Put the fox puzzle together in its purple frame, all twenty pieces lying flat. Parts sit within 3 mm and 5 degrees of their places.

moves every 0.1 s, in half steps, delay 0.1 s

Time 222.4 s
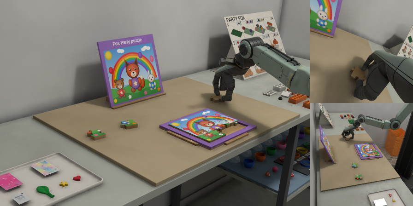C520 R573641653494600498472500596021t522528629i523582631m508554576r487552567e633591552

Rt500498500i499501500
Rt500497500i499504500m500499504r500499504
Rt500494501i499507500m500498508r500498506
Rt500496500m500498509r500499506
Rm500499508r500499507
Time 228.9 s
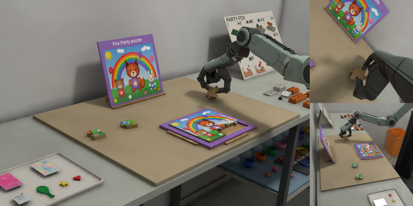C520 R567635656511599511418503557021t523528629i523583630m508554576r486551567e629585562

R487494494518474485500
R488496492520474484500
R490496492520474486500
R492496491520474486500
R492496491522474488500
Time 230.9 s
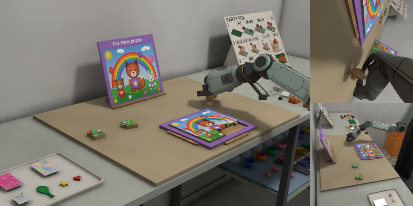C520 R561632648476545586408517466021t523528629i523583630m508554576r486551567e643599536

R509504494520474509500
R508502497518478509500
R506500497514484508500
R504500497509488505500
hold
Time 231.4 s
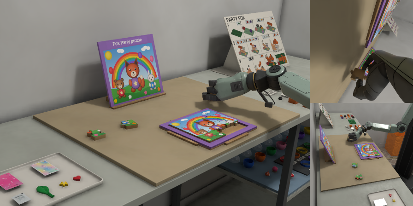C520 R563632647456528585415517450021t523528629i523583630m508554576r486551567e646599535

hold
R500500500
hold
R500502500
R500504500498500498500
R502506498496500499500
R503504495494502499500
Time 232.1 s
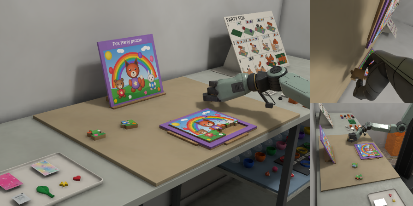C520 R563633647455528585416517449021t523528629i523583630m508554576r486551567e646599536

R505504493492502499500
R505506491490502500500
R505506493487502498500
R505506493487500498500
R503508493487500498500t503511496
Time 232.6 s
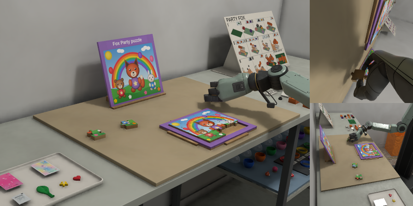C520 R564634645456535583415513449021t521529629i523583631m508554576r486551567e647599535

R503508493487502498500
R503508493487502498500
R501510494487500498500
R501510496487500498500
R501510496487500498500
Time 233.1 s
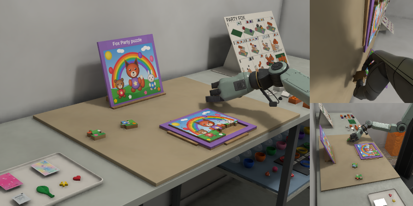C520 R566636643458545579415509449021t522528629i523583631m508554576r486551567e647599536

R499510496487500498500
R499508496487500498500
R501508496487500498500
R502510498486500498500
R502510498488502500500
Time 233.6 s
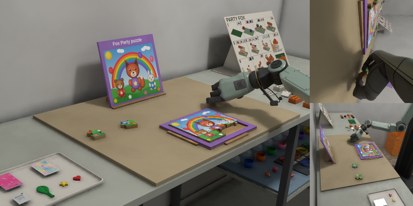C520 R566638641459554574414505448021t523528629i523583631m508554576r486551567e646599538

R502508498487500498500
R502508500489500498500t499510497i501490496
Rt499505499i500495499
Rt498492504i499504504m500498510r500497509
R500498498t499494503i499502504m500498514r500497513
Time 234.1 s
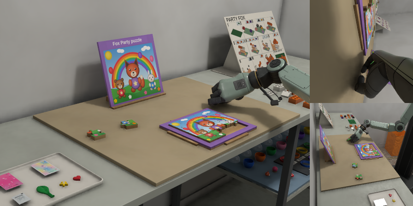C520 R567641641460562568414500449002t523541625i525570626m508554576r486551567e645598540

Rt499499503i500499503
hold
Rt500504500i501495500
Rt500505500i500495500
Rt500506500i500495500
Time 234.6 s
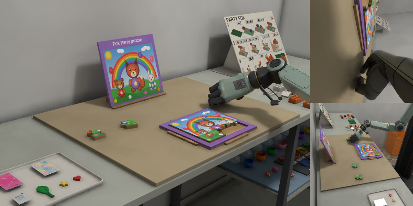C520 R567641640460562568414500449004t522538629i525570631m508552590r486548580e645598540

Ri501495500
Rt500504500
Rt500504500i500497500
Rt500505500
Rt500505499
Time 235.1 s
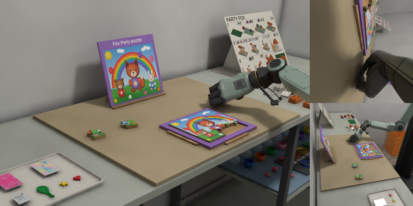C520 R567641640460562568414500449000t522545629i525563631m508552590r486549580e645598540

Rt500503498i501496498m500500499r500500499
Ri500497498m500500497r500500497
Rm500500496r500500496
Ri500498499m500500496r500500496
R503500495t500500499i500501499r500500498
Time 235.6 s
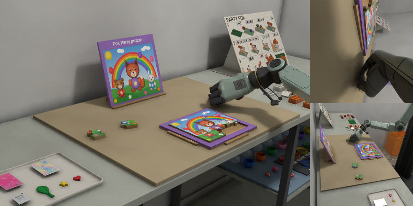C520 R567641640460562568414500449000t522547629i525562631m508552587r487549577e645598540

R508500488t500491502i499512501m500500501r500500501
R513498481t500481502i497523501m500500503r500500504
R513498480t500478501i497524500r500500504
R514498477498502500500m500500503r500500503
R516494475498504498500t500492499
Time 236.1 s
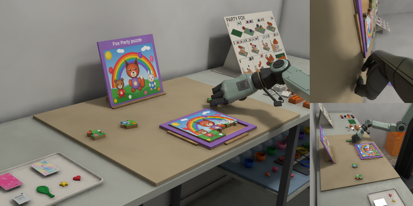C520 R569641637460562568414500449019t522530630i523584631m508552587r487548579e647599536

R512486478493512495500
R505470483484524493500
R502460489476532490500
R499458496474536490500
R496464503474538492500
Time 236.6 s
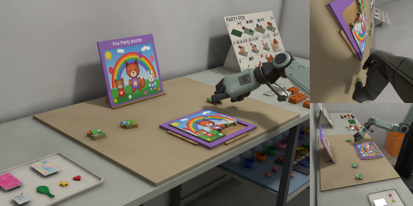C520 R572635631475571565407500464030t522522629i522590630m508552589r487548580e648601530

R495476505477542496500
R493486507479546498500
R494492509482546499500
R495496509482546501500
R495498509482546503500
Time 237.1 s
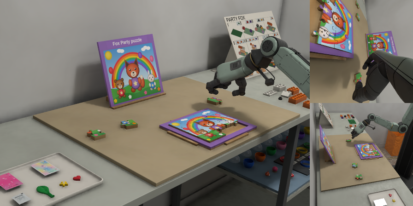C520 R572629633502585553400500504030t522522629i522590630m508552589r487548580e644599533

R496496511482546503500
R496496511483546505500
R496496511485546507500
R498496513485546509500
R498498511486546511500
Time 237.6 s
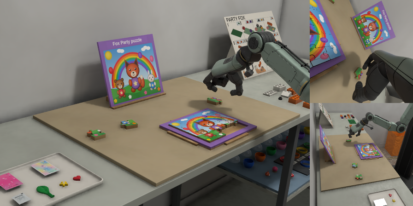C520 R572629635518593533412500548030t522522629i522590630m508552589r487548580e638597538

R498496511486546511500
R500498512488546512500
R500496512490548512500
R502498510492548512500
R500500510494546511500
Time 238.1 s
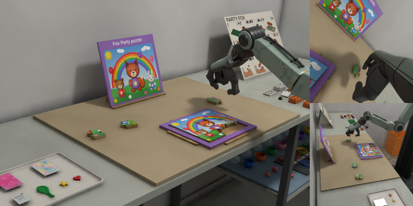C520 R572629637517598512442500581030t522522629i522590630m508552589r487548580e633595542

R500502512496548511500
R500502512497548509500
R500502512497548507500
R500502512499550508500
R500504512501550508500
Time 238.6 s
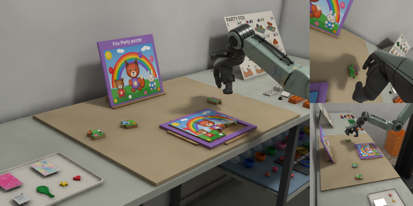C520 R572629640510599501485500599030t522522629i522590630m508552589r487548580e628592546

R500502510501548508500
R502504510501548508500
R502506510501548508500
R499514508501544506500
R499526504502536502500
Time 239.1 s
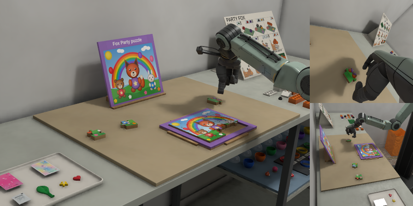C520 R572630643501600499532500595030t522522629i522590630m508552589r487548580e622589550

R500530500502524500500
R500516500500510500500
hold
R502498500500500500500
hold
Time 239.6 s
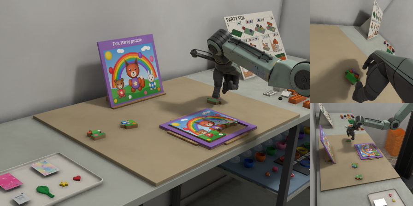C520 R572635644500600500550500587030t522522629i522590630m508552589r487548580e619586552

R496504501500504500500
R488514500500514500500
R484522501500522500500
R486528500500520500500
R490524500500512500500
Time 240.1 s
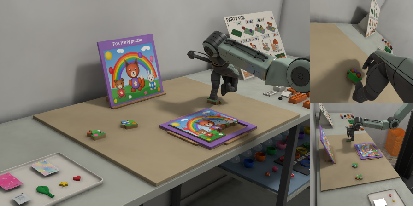C520 R570638644500600500558500581030t522522629i522590630m508552589r487548580e615584554

R496512499
hold
R500500500
hold
hold
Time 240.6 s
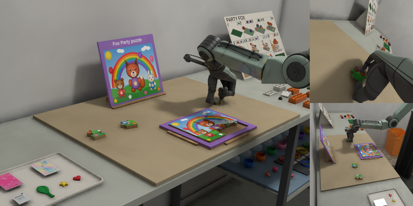C520 R568641644500600500562500578030t522522629i522590630m508552589r487548580e613582556

Rt500503499i500497500
Rt500505499i500495500
Ri500495500
Rt500504500i500495500
Rt500504500i501495500
